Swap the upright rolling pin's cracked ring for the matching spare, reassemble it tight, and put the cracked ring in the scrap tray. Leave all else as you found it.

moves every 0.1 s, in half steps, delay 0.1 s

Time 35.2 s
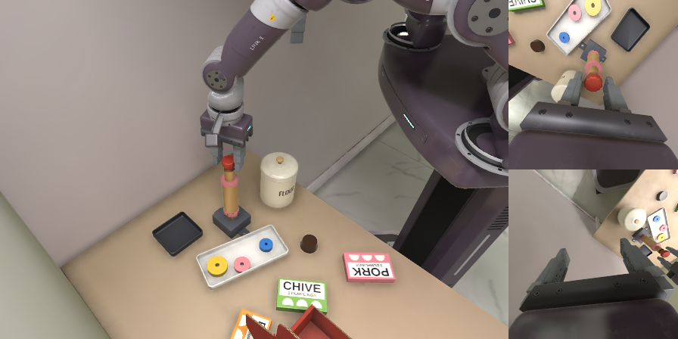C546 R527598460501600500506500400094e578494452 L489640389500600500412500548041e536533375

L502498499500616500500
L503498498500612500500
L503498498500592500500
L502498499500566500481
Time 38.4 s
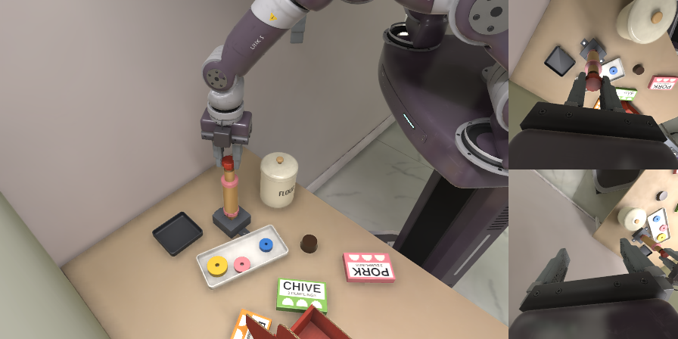C546 R527598460501600500506500400094e578494452 L489640389500600500600500493029e536533375

L502498499500384500500
L503498498500388500500
L502498499500408500500
L502498499500434500500
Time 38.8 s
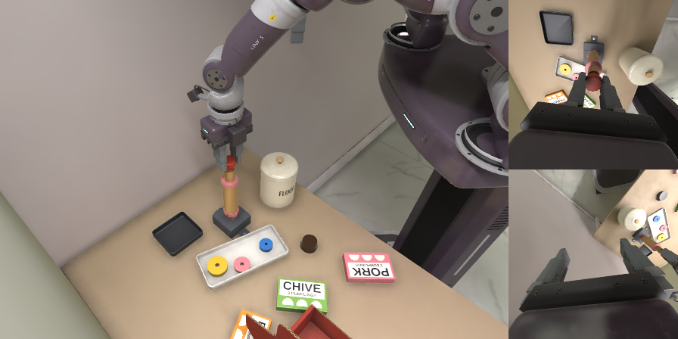C546 R527598460501600500506500400094e578494452 L489640389500600500578500562029e536533375

L502498499500464500500
hold
hold
hold
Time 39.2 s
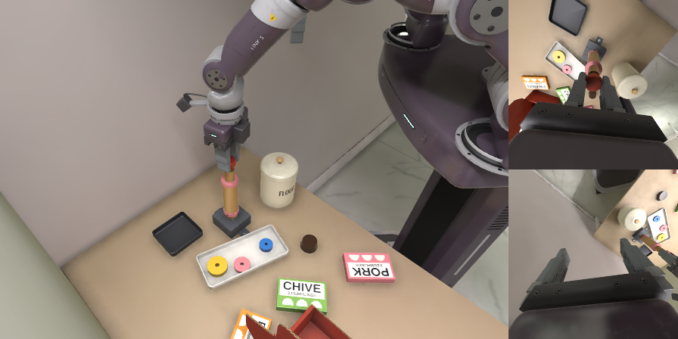C546 R527598460501600500506500400094e578494452 L489640389500600500547500588029e536533375

L502498499500502500512
L502498499500508500500
L502498499501526502500
L503498501501548502500
